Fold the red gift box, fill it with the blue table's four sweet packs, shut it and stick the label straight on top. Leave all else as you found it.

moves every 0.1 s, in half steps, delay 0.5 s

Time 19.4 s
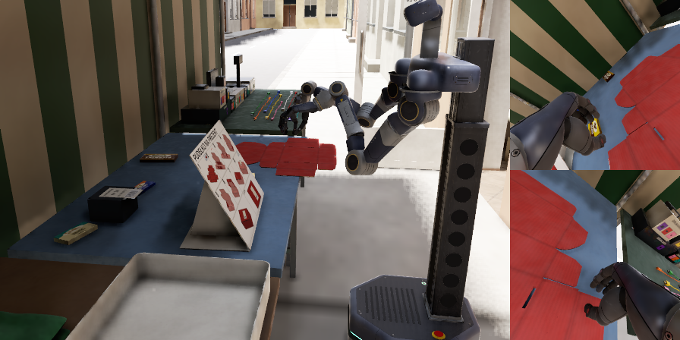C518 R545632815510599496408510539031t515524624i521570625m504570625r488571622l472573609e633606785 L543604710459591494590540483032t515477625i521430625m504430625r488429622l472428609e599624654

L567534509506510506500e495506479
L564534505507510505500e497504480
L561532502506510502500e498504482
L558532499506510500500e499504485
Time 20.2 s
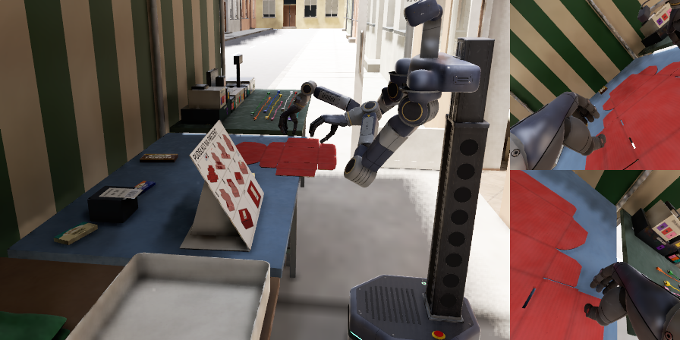C518 R545632815510599496408510539031t515524624i521570625m504570625r488571622l472573609e633606785 L571616718445583509580555477032t515477625i521430625m504430625r488429622l472428609e597628643

L525514494503504499500e500502494
L517510495e499500496
L510504497501502498500e499500497
L505502498
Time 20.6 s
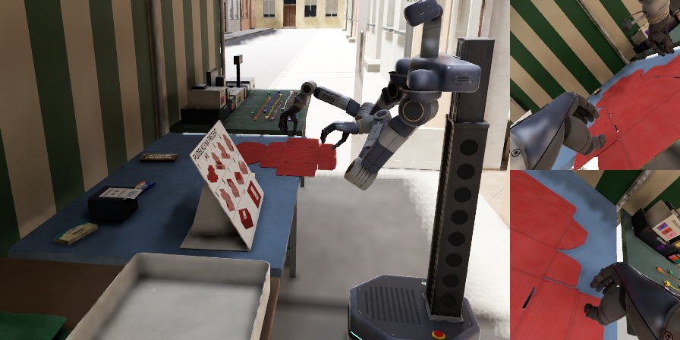C518 R545632815510599496408510539031t515524624i521570625m504570625r488571622l472573609e633606785 L582623718446583516579556474032t515477625i521430625m504430625r488429622l472428609e597629640

hold
hold
R504498482499484502500t500495500i500504500m500505500r500504500l500504500 L504502501501500503500
R506498466499468502500t500487500i500513500m500513500r500512500l500512500 L506508502501500504500e514508496
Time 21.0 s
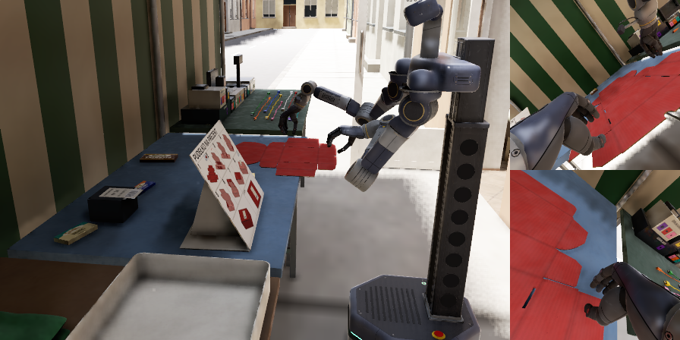C518 R545632815510599496408510539031t515524624i521570625m504570625r488571622l472573609e633606785 L586625717447583518578556473032t515477625i521430625m504430625r488429622l472428609e597629639

R507498462499464502500t500479500i500520500m500517500r500520500l500518499 L506510502502500505500e521514495
R507498462499464502500t500476501i500524500m500520501r500520501l500520496 L505510504502498505500e518512496
R505500461499464504500t500479499i499520499m500523500r500521500l500517493 L507512505502498505500e518510498
R504500463497464503500t500485498m500518500l500511495 L506514506502500507500e518510496
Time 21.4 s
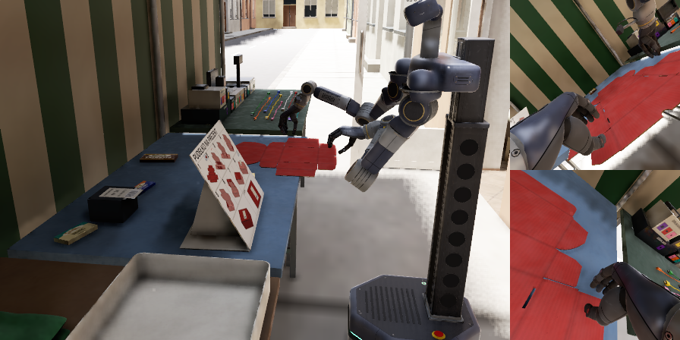C518 R545632812509600497405510531036t515521624i521573625m504573625r488573622l472576609e634606785 L587626718447582519578557473032t515477625i521430625m504430625r488429622l472428609e597629639

R504498463497464501500i500506499m500510499r500510499l500507496 L506516506502500507500e518510496
R505498461499462502500i500504499 L508518507502498507500e516508497
R505498461499462502500 L510520508504498508500
R507500462499464502500l499502499 L510520508504500508500
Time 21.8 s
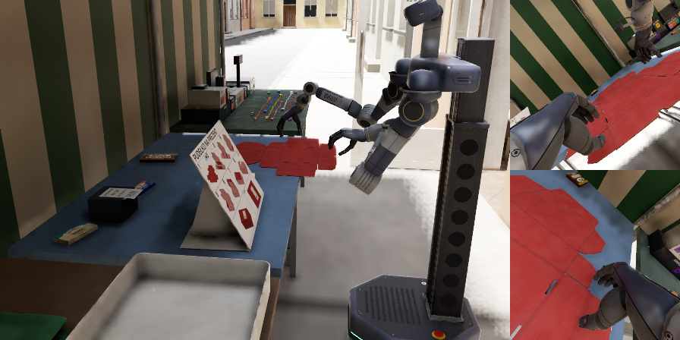C518 R546633805508600499401508507087t515496625i521599626m504596626r487597623l472598606e636608784 L588628719444581519576559474032t515477625i521430625m504430625r488429622l472428609e601632638

R506500464499464504500 L509522510503500510500
R505500461497464503500 L509524510503498510500
R505498461497464501500e492492504 L511524510503498510500
R506498464499464502500 L511524510503498510500
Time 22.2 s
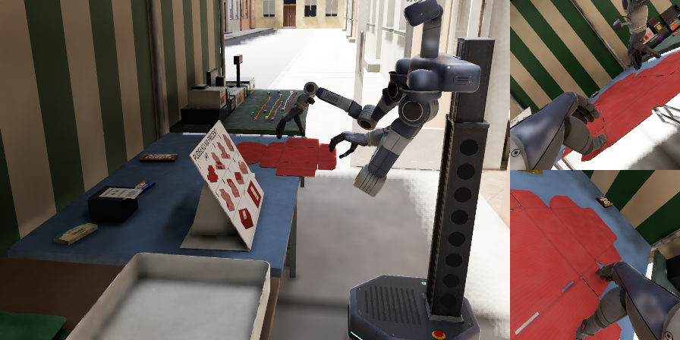C518 R547633797507600500403507479096t515488623i521605624m504606625r487607622l473602603e635608784 L589633721439577520573564476032t515477625i521430625m504430625r488429622l472428609e605634638

R506498464499464502500 L511526512503498510500
R505500461499464502500 L509524512503498510500
R505500461499464504500 L505522510503500510500
R506500464497464503500 L499520510504500508500
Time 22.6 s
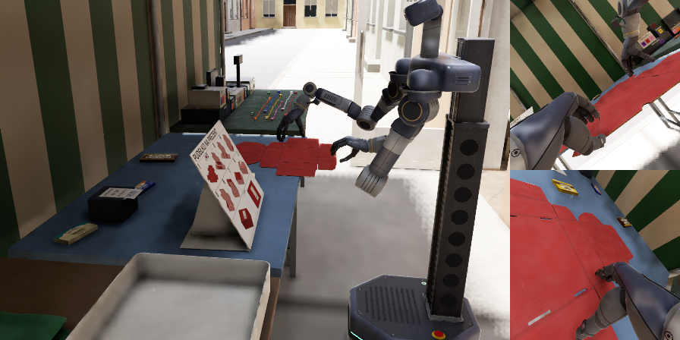C518 R548633789505600500412505452096t515488623i521605624m504606625r487607622l472605602e634608783 L591638723434572521569569478032t515477625i521430625m504430625r488429622l472428609e606634639

R506498464497464501500 L491512507502500505500
R504498463499464502500 L483504505501500503500
R505500461499464502500 L480500502
R506502464499466502500 L482498502
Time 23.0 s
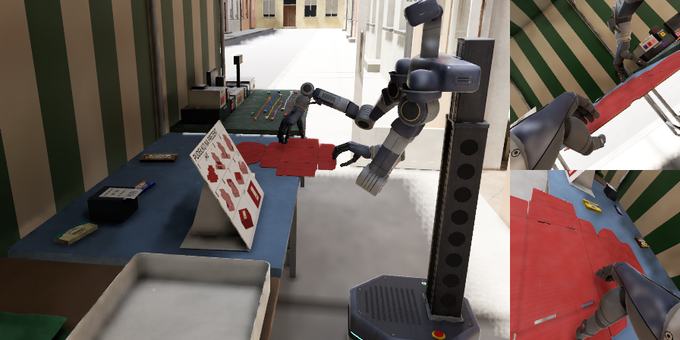C518 R548633782503600501429503430096t515488623i521605624m504606625r487607622l472605602e632608783 L592643726428566521563575480032t515477625i521430625m504430625r488429622l472428609e607634641

R505512468499468502500 L485498501
R505524474499474502500e491500495 L485498499
R504530482499486502500 L487498500
R503532492 L487496500
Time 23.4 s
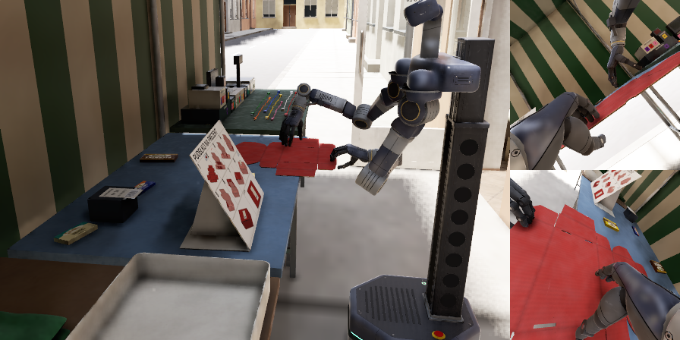C518 R549634774501600500451501413096t515488623i521605624m504606625r487607622l472605602e628607782 L589645728427564522562577481032t515477625i521430625m504430625r488429622l472428609e607634642

R503532499500500500500 L487496500
R501530498 L491494501
R501528498 L498478499499500497500
L500460500498500493500
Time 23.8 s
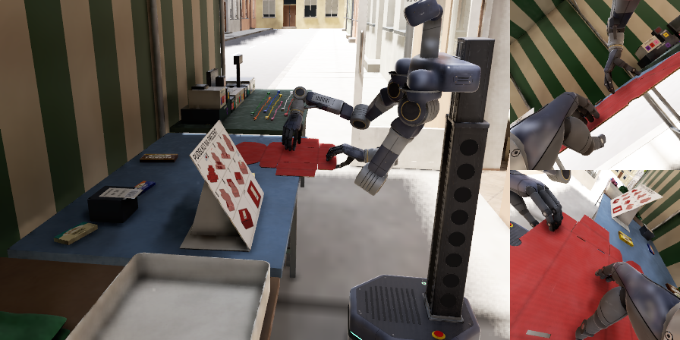C518 R550639769500600500468500405096t515488623i521605624m504606625r487607622l472605602e626608781 L585645729427564522562576481032t515477625i521430625m504430625r488429622l472428609e606633641

Rm500500502 L491448501496498486500
Rt501502501 L484444503495498479500e478484520
Rm499500503 L473444503492500474500t500497499
L462446506491500471500t500494499
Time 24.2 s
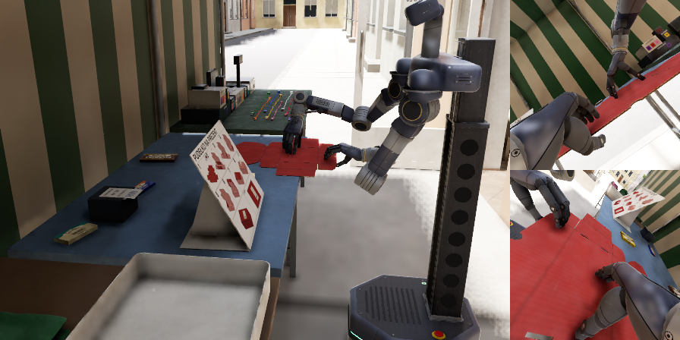C518 R550641769498600498468498405096t515487623i521605625m504606624r487607622l472605602e627609780 L584642729427565522562576481032t515477625i521430625m504430625r488429622l472428609e605633641

L451454508492500468500
Rt500503501 L442464509491500465500t500490499
L435476509489500464500t501489499
L433488508491500465500t501488498
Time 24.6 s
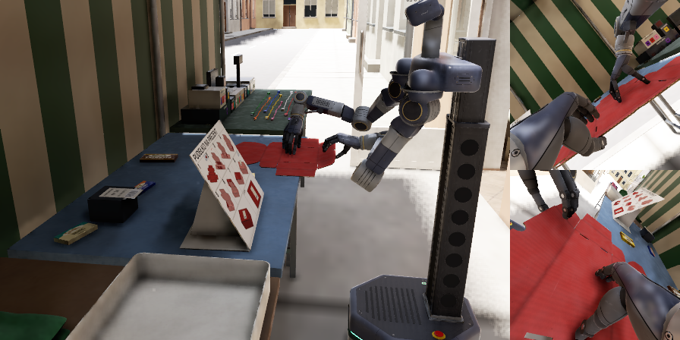C518 R550641769498600498468497405096t515487623i521605625m505606624r487607622l472605602e627609780 L580630729439578517574563478037t515482625i521430625m504430625r488429622l472428609e601630644

L433502508492500468500t501488498
Rt500503501 L433512508492500469500t501488498
Rm498500502 L438522508492500474500t501488498
L445530506493500476500t501488498
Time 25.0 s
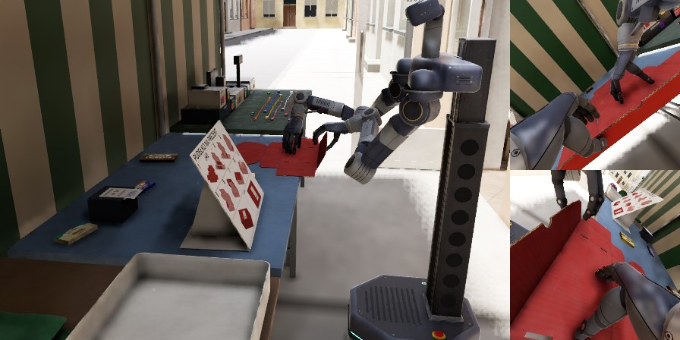C518 R550641769497600498468497405096t515487623i521605625m504606625r487607622l472605602e627609780 L570625731459590512587543474037t515482625i521430625m504430625r488429622l472428609e595624650

L458530504495498483500
L470526502497498490500
Rt500504501m498501502 L483520500
Rt501504501
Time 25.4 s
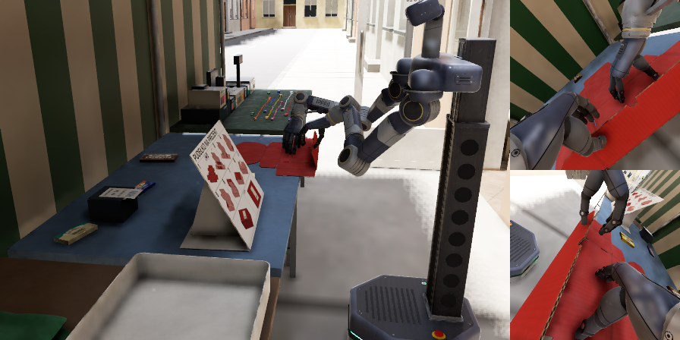C518 R550641769497600498468497405096t515487623i521605625m504606625r487607622l472605602e627609780 L558627733481598506594520472033t515478625i521430625m504430625r488429622l472428609e591619653

hold
Rm499500502
Rm500500501
L493512495t502490498
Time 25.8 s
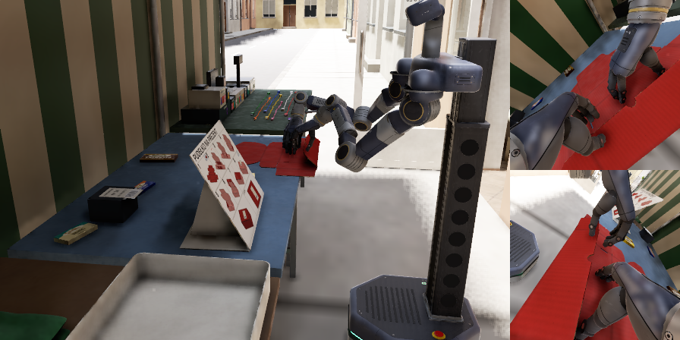C518 R550641769497600498468497405096t514487623i521605625m503606625r487607622l472605602e627609780 L553630734490599504595511471032t514477624i521430625m504430625r488429622l472428609e589617654

Rt502504501 L502498494e495500496
L510478491500500506500t502490498e492496497
L496450482502502507500
L478438473502506505500
L463460466504518508500t500499500
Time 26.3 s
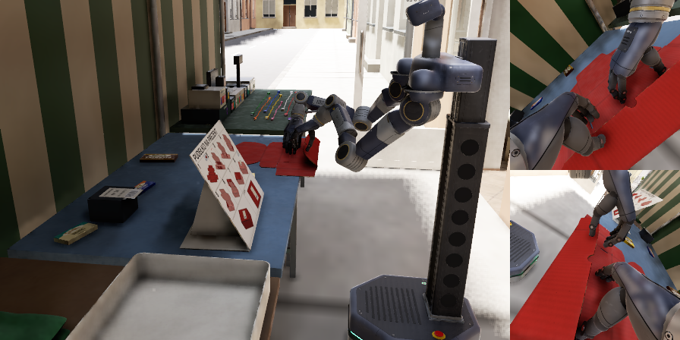C518 R550641769497600497468497405096t514487623i521605625m504607625r487607622l472605602e627609780 L553630734490599504595511471032t515477624i521430625m504430625r488429622l472428609e589617654

Rt501505502 L460488463506530508500t499506502
Rt501506502m498500502 L460504463506534508500t498508502
Rt501507502 L460504463506536508500t499507501
L461504465507536509500
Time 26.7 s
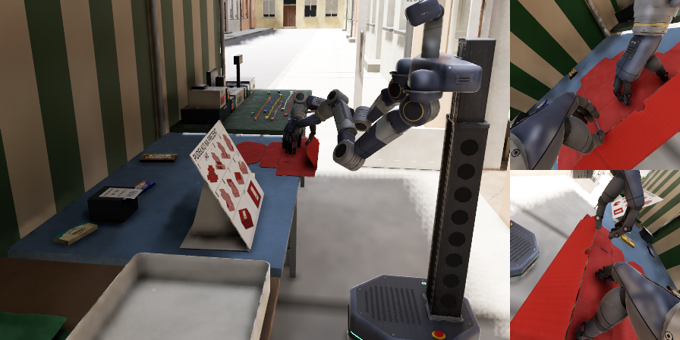C518 R550641769497600498468497405096t516487622i521605625m505607625r487607622l472605602e627609780 L552620731486599505594515469023t517468623i521430625m504430625r488429622l472428609e586615653

Rt500506501 L459506465508536507500
Rt500505501 L459506465506536506500
Rt500505500m498500501 L459506465507536509500
L459506465507534509500
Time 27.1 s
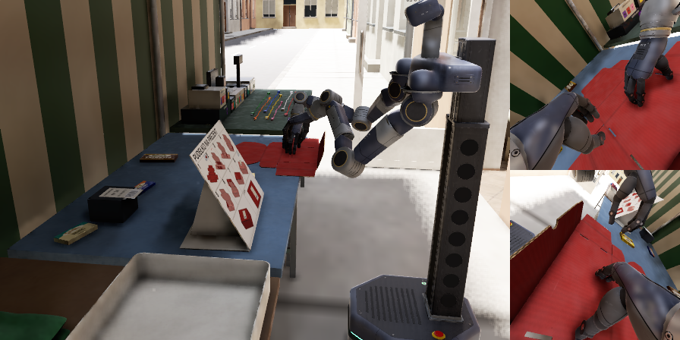C518 R550641769497600497469497405096t516487623i521605625m505607625r487607622l472605602e627609780 L543619723482597513582522448030t515475624i521430625m504430625r488429622l472428609e585620640

L459508465508534507500
Rm497499501 L460514469508536507500
L461522473508536507500
Rm497498502 L462532480510536508500
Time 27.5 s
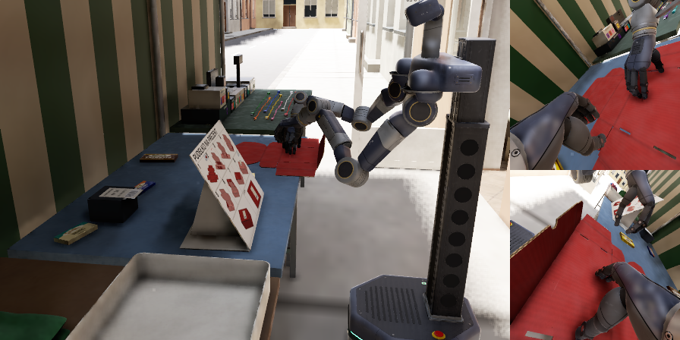C518 R550641769497600498468497405096t515487622i521605625m505607625r487607622l472605602e627609780 L535620716481595524564530429031t515476624i521430625m504430625r488429622l472428609e586624628

L463544485513534507500
R501530496 L467552492511530504500
R501532496m498498502 L473554499509526503500
R501534496 L485548505506516502500
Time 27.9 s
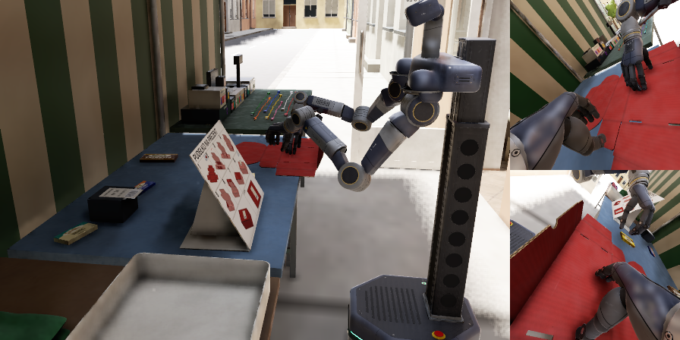C518 R550641769498600498469498405096t515488622i521605625m504608625r487607622l472605602e627609780 L525623710484592536538539416031t515476624i521430625m504430625r488429622l472428609e586624620

R501536496 L497540509
L502526513
L502512520e497498503
L503504527
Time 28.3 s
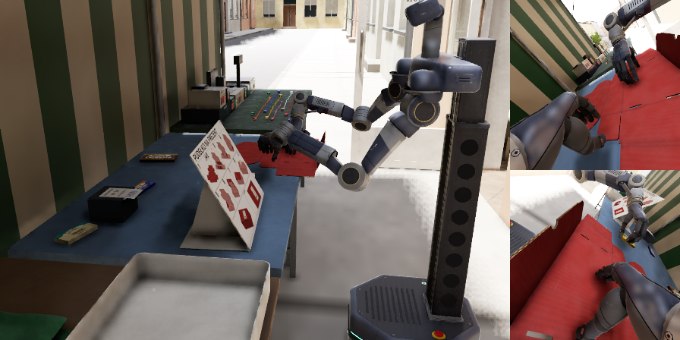C518 R550641769498600498469497405096t515488622i521605625m504607625r487607622l472605602e627609780 L519633708490589545520546414031t515476624i521430625m504430625r488429622l472428609e585623619

Rm498498503 L503500529
L503494522
Rm498497503 L503492516502502501500
L500484513502502501500t502493500
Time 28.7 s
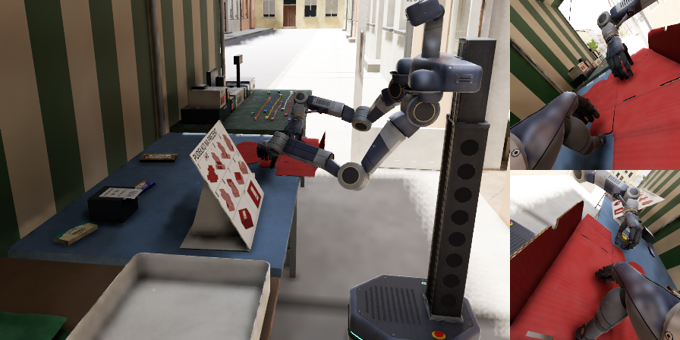C518 R550641769497600498469497405096t515488622i521605625m504607625r487607622l472605602e627609780 L519638711491588546518547414031t515476624i521430625m504430625r488429622l472428609e585624620

Rm499498502 L500474511t503489499
L502464513t503487499
L503458520t504484498
L505454534t504483498
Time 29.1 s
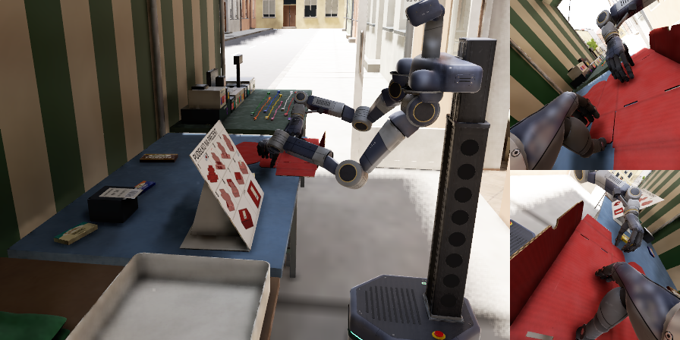C518 R550641769497600498469497405096t515487622i521605625m504607625r487607622l472605602e627609780 L520637715490588546517547413039t513484625i521430625m504430625r488429622l472428609e584622622

L507454547t505481498
Rm499498502 L510462561t505480497
L511476572t505481497
Rt502505502 L509494571
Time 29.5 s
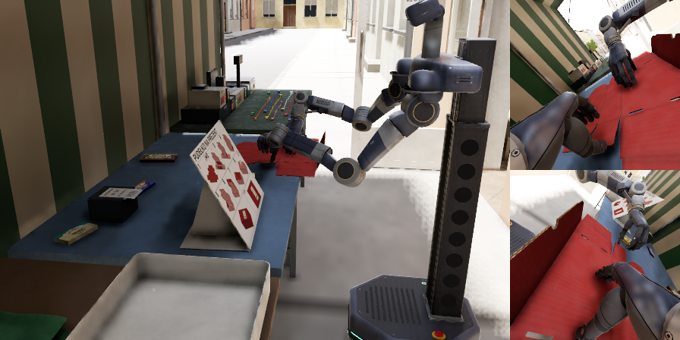C518 R550641769497600498469497405096t515487622i521605625m504606625r487607622l472605602e627610780 L520630717490588546517547413041t513486625i521430625m504430625r488429622l472428609e581620623

L505496557t500501500
L501484515502506501500t498509502
Rt501504501 L495474471502514501500t497511502
Rm499499502 L490488433500520500500
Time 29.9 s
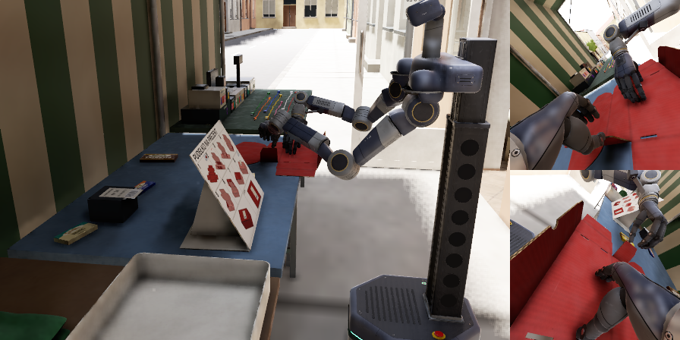C518 R550641769497600498468497405096t515488622i521605625m504606625r487607622l472605602e627610780 L522620728491589546517546413022t517467623i521430625m504430625r488429622l472428609e577614629

Rt501505501 L487514411500522500500e494502456
L487542417500524500500
Rt501504501 L490560437500524500500
L494566462499520497500
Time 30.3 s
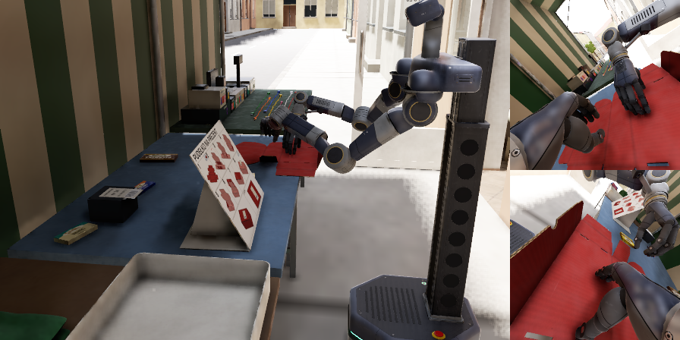C518 R550641769497600498469497405096t515488622i521605625m504606625r487607622l472605602e627609780 L522617732493588547513547413027t516472624i521430625m504430625r488429622l472428609e575612632

L497560480499514497500
L498536493500508500500
hold
hold
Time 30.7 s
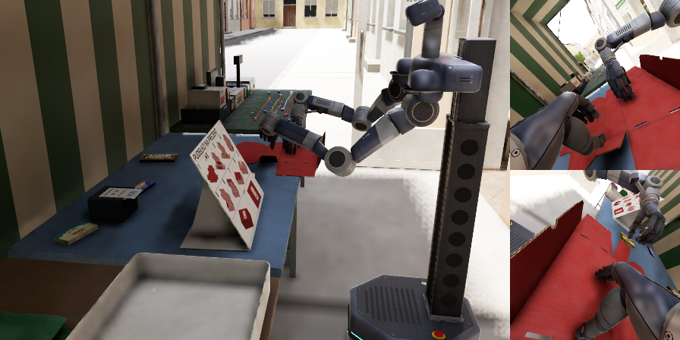C518 R550641769497600498468497405096t515488622i521605625m504606625r487607622l472605602e627609780 L520624715500588547497547412031t515476624i521430625m504430625r488429622l472428609e575613625

hold
Rm498499502
hold
L497504503
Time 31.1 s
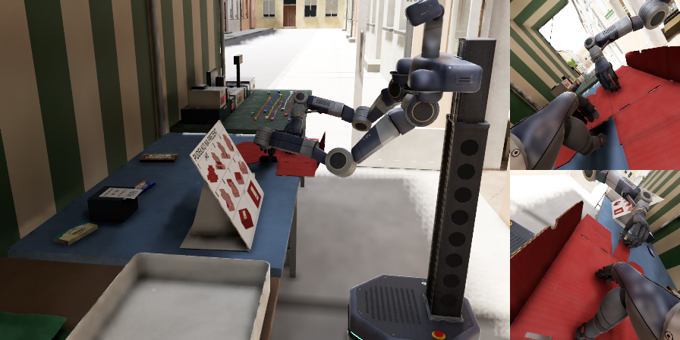C518 R550641769497600498468497405096t515488622i521605625m504606625r487607622l472605602e627609780 L520632712504588547491547412031t515476624i521430625m504430625r488429622l472428609e575613625

hold
Rm498500502
L497500501
hold
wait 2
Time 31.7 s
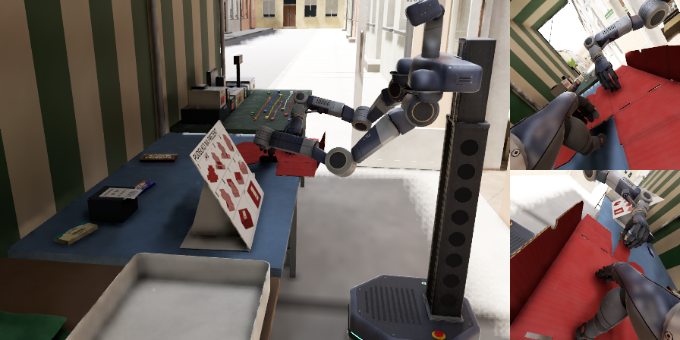C518 R550641769497600498469497405096t515488622i521605625m504606625r487607622l472605602e627609780 L520632712504588547491547412031t515476624i521430625m504430625r488429622l472428609e575613626

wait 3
L496502518492502506500t500495500i500504500m500505500r500505500l500505500
L492500535483504513500
Rm499500502 L490498547478504515500t500495500i500504500m500505500r500505500l500505500
L489498549473504516500t500496500i500504500m500505500r500505500l500505500
L493496544471502515500t500496500i500504500m500505500r500505500l500505500
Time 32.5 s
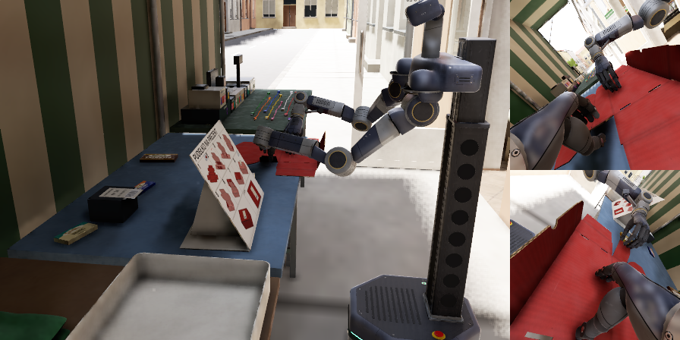C518 R550641769497600498469497405096t515488622i521605625m504606625r487607622l472605602e627609780 L520632712504588547491547412031t515476624i521430625m504430625r488429622l472428609e575613626

L497494537469498515500t500501500i500504500m500506500r500505500l500505500
L499496534472496513500i500504500m500506500r500505500l500505500
Rm498501502 L500496530474496512500i500504500m500506500r500505500l500505500
L500496523478496509500i500504500m500506500r500505500l500505500
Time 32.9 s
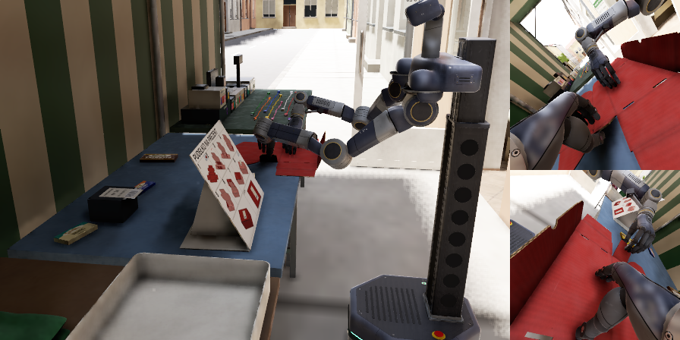C518 R550641769497600498469497405096t515488622i521605625m504606625r487607622l472605602e627609780 L518632721496595532484531406020t515470624i521435625m504436626r488436622l472434609e571604633

L500496519483498507500i500504500m500506500r500505500l500505500
L499498510490498503500i500505500r500505500l500505500
L499500504i500505500
Li500505500
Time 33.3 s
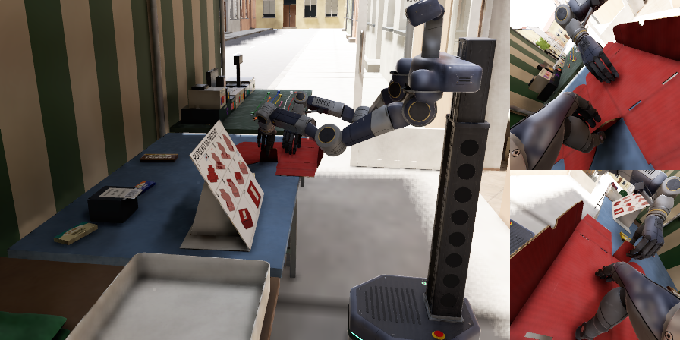C518 R550641769497600498469497405096t515488622i521605625m504606625r487607622l472605602e627609780 L517631727486598511484509402015t516472625i521441625m504444626r488442622l472441609e568596642

Lt499493499i500501499m500502499r500505500l501504500
Lt500484496i499504497m500504498
Lt502475492i499508496m500506497
L502498501499500502500t502474489i499510495m501506496
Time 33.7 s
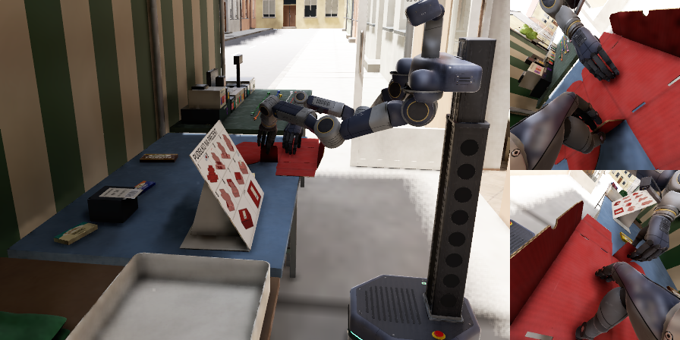C518 R550641769497600498469497405096t515488623i521605625m504606625r487607622l472605602e627609780 L517631729483598503485500401009t516473625i521447625m504450626r488449622l472447609e568592646

L506496500500500506500t502477490m501507496r501506497
L516490497502500511500t502476490i500510496m501509495
L527486497503500516500e498528457
L537484496503500522500m500509496
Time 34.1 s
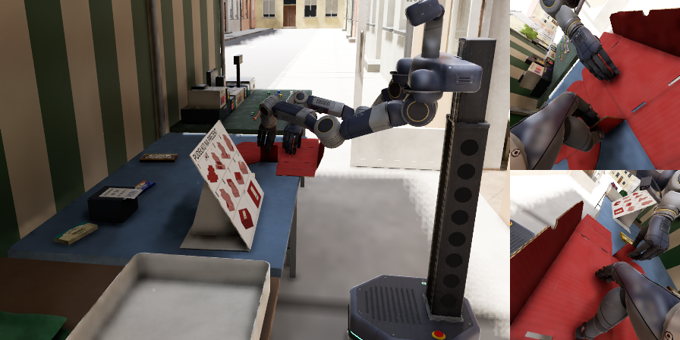C518 R550641769497600498469497405096t515488623i521605625m504606625r487607622l472605602e627609780 L517631729482598503485500401000t516465623i520451623m504451625r487452623l473451609e568592646

L549486494503500527500
L558492493505500529500
L561498494506500532500
Rm495500502 L563510495506500532500t504474489i498508496r501503498
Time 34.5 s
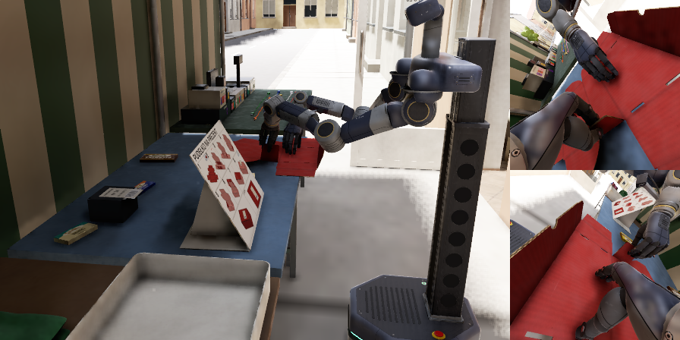C518 R550641769497600498469497405096t515488623i521605625m504606625r487607622l472605602e627609780 L520629729474596504485500401000t516465623i522452623m506452624r487453622l473451609e568596640

L561520494504498531500
Rm494500502 L554530496503498529500
L546538495504500525500
R498538499 L535540496503500520500t508474489
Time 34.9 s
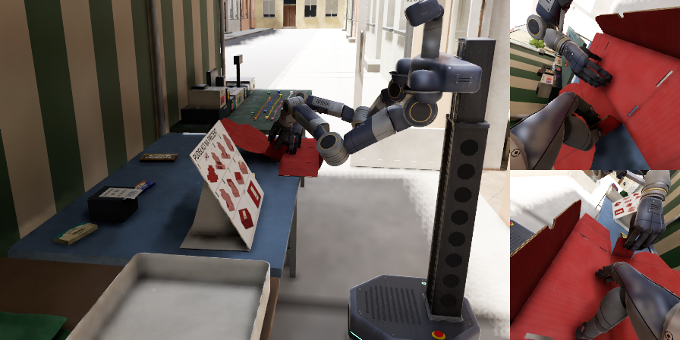C518 R550641768497600498469497405096t515488623i521605625m506607625r487607622l472605602e627609780 L529627727452587507485500401000t514466624i522453623m506453625r487454621l473451609e571606630

Rm494500502 L525538496500498517500
Rm494500501 L513532498500498511500
L506524500
Rt503503501m494499501 L500518500498500499500
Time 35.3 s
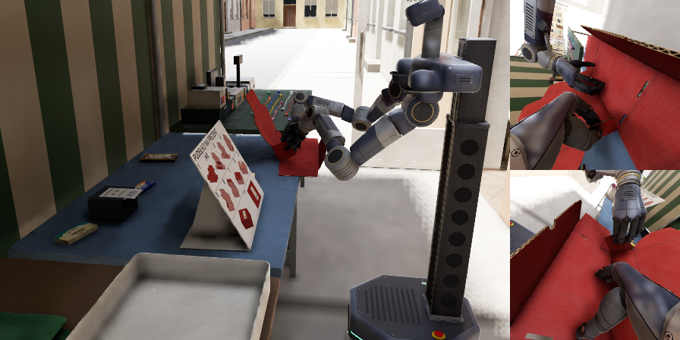C518 R550641768497600498469497405096t514489622i521605625m505607625r487607622l472605602e627609780 L541630726431571511485501401000t513465624i521453623m506453625r487453621l473451609e578616623

hold
L496514499t509474489i499509496
Rt504504501m493499502 L496514499499498496500
hold
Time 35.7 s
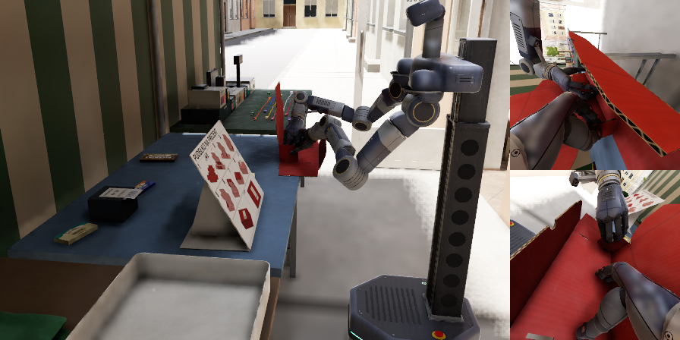C518 R550641768497600498470497405096t514489622i521605625m505607625r487607622l472605602e627609780 L544633726425565512485500401000t513465624i521453623m506453625r487453621l473451609e583622622

hold
Lt510474488m499508495r501503499
hold
Rt504503500 Lm498509495
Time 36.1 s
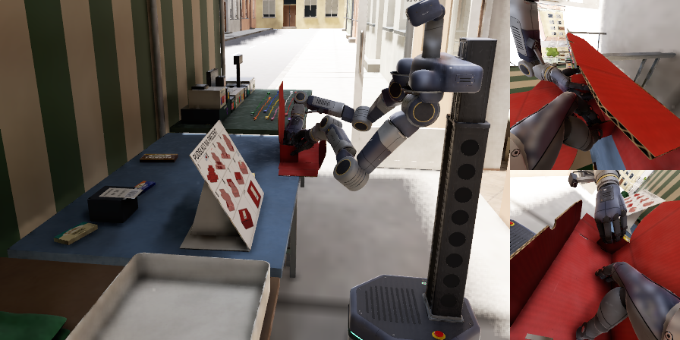C518 R550641768497600498470497405096t514488622i521605625m505606625r487607622l472605602e626609780 L544633726424564512484500401000t514465624i521453624m506453625r487453621l473451609e583622621

R497532501t502513503i500495501m497494501r500495500l500496502 Lt510471487i499510494m498511494r501504498
R502510501t501519503i500488501m499487501r500488500l501491505 Lt510470486i499512494
R506482502t501520502 Lt510469485m500508496
R510444501t501516501i500492499m501487501r500489500l500494503e503478516 Lm502506498
R515408501t500509499i500492499m501489499r500489500l500492503e498464523
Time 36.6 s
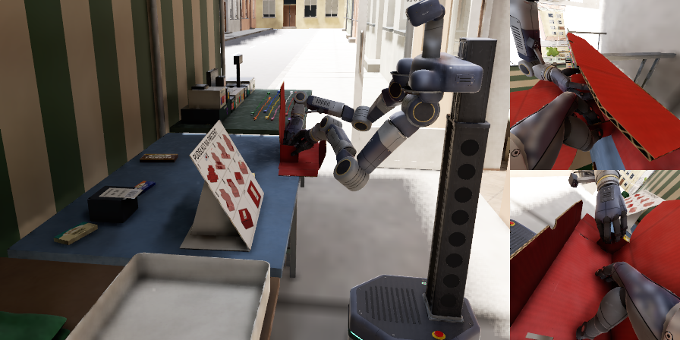C518 R550641768497600498470498405096t514489622i521605625m504607625r487607622l472605602e626609780 L544633726425565512485500401000t515465623i521453624m507453624r487452621l473451609e583622621

R518394498501506498500t500508500i500489500m500489500r500489500l500491502e495462521
R514394496499514497500t500509500i500488500m500488500r500489500l500489501e499452527 Lt511471486i502513493m501509494r501503499
R508396494495522496500t500509500i500488500m500488500r500488500l500487500e503446529
R505402493494530494500t500504500i500497500m500498500r500494500l500494500e499452521 Li501514493m499512493
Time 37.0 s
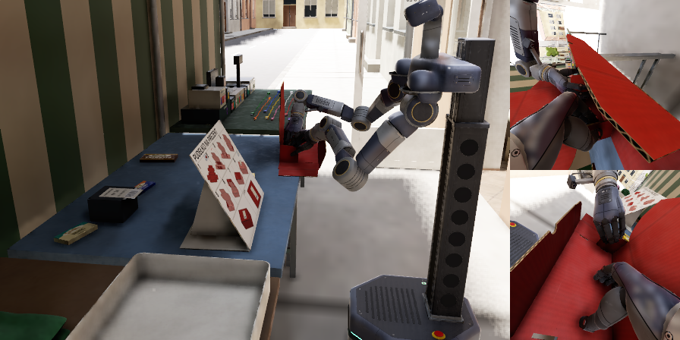C518 R551633769500600500469500405069t515508624i521591626m504593626r487592622l472595607e627607781 L543634726425565512485500401000t514464623i517452624m504453625r488453621l473451609e583622621

R501416492494534494500t501518497i500491499m500495499r500495500l500495500e497466514 Lm498513492
R497430490494536494500t500499500i500499500m500498500e497474509
R494438492494536494500t501509498i500492499m500494499e495476507 Lm500509495
R494440492494536494500t500494501i500501500m500497500e495474507 Lm501508496
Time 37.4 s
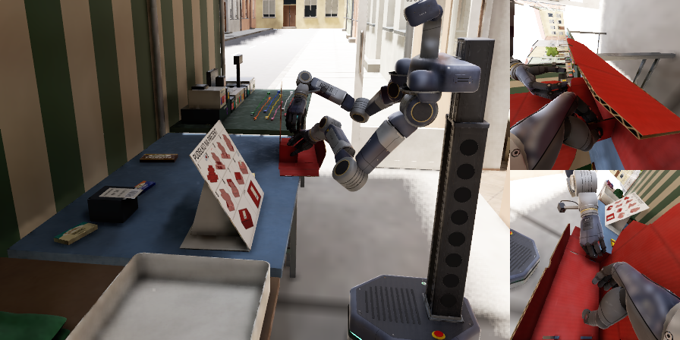C518 R554613769501600498459499409046t515517624i521578625m504579625r487579622l472581609e627597787 L543634726425565512485500401000t516464623i521452624m508452625r488453621l473451609e583622621

R495442490494536494500e497474508
R497442490493536495500
R497442490494536494500
R494442492494536494500
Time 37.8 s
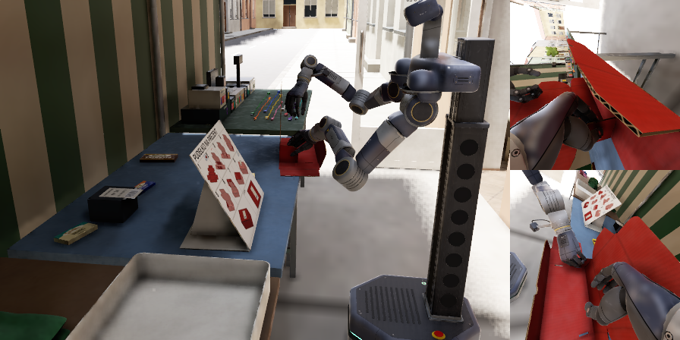C518 R553594767505600492434497425030t516526623i521570625m504574625r488574622l472576609e626590790 L543634726425565512485500401000t516464623i519452624m503453625r488453621l473451609e583622621

R495442490494536494500
R497442490494536494500
R495442490496536494500
R493442491496536494500e493456502
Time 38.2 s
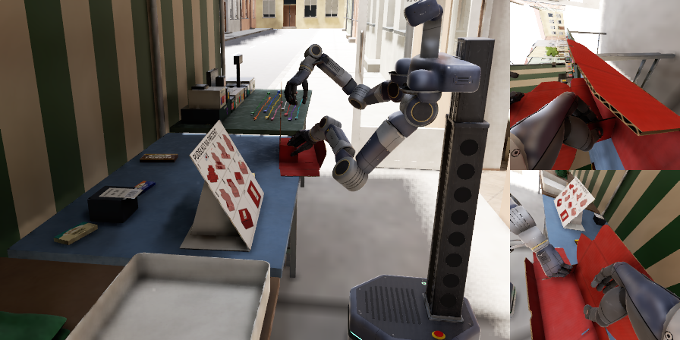C518 R552583765507599486418498443037t515521624i521573625m504573625r488574622l472576609e626584791 L543634726425565512485500401000t516464623i519452624m503453625r488453621l473451609e583622621

R482442490493536495500e491446501 Lt509471487i501515492m502507496r500502499
R467444491493532495500e477444492 Le496498499
R438456491495522496500e455446478
R415476489499514497500 Lt509472487m502509495
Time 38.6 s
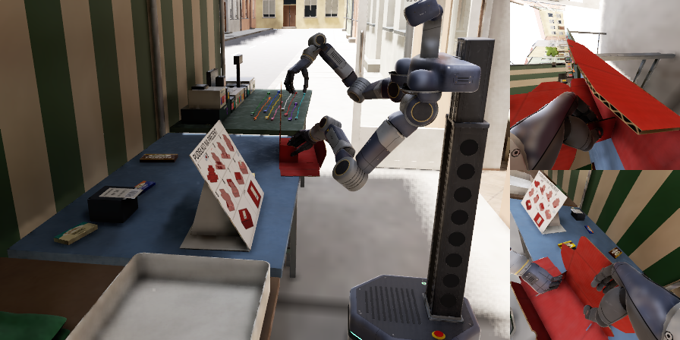C518 R551570763506598480405500468037t515521624i521573625m504573625r488574622l472576609e624576792 L543634726425565512485500401000t516464623i519452624m503453625r488453621l473451609e583622621

R427516485
R450546480 Lm500511493
R474558482 Lm498514491
R493550485 Lm499513492
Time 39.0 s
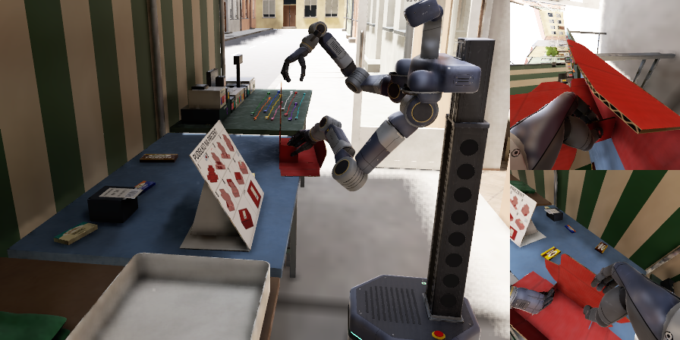C518 R543558762505596474400502491037t515521624i521573625m504573625r488574622l472576609e619564790 L543634726425565512485500401000t516464623i519451624m504452625r487453621l473451609e583621621

R501528490 Lm501510495
Lm501509495
Lm502508496
hold
